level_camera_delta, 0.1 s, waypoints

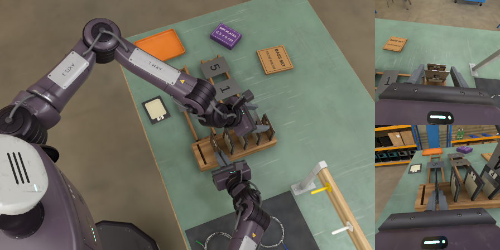R 102 1204 464, -32 42 85, 93 0 36, 5. L 218 1095 545, 72 64 28, 36 0 -93, 67. Camera 1270, 0 90 43, 100 0 0

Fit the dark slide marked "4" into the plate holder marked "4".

R500500500499500500495 L501531500499500501491
